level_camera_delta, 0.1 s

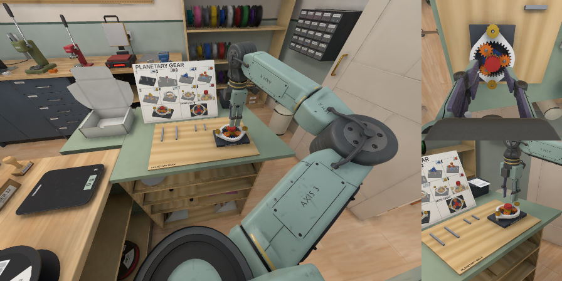R 97 365 502, 0 100 2, -16 -2 99, 46. Camera 490, 0 70 71, 100 0 0

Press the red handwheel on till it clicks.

R501527504498501500500
